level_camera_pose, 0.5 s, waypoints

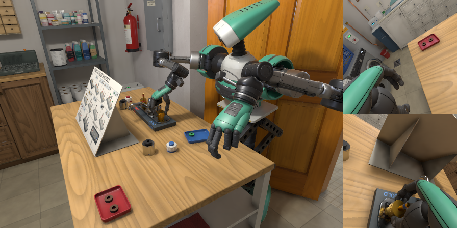R -67 449 968, 0 100 -1, -99 0 -14, 30, tips 14 23 124, 24 69 125, 6 69 125, -10 43 56, -22 42 51. L 128 347 501, -1 100 0, 75 0 67, 40, tips 14 -19 124, 24 -74 125, 7 -74 125, -10 -40 66, -21 -39 59. Base. Camera 519, -1 43 90, 100 3 0
R483612492500600499401500486030t500500500i500500500m500500500r500500500l500500500 L532587375499600500575500567040t500500500i500500500m500500500r500500500l500500500 B500500500

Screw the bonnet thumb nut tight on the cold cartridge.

R483612492501600499426500432041t501493500i501507500m501507500r500499502l501499500 L532587375500600500575500566040r500500499
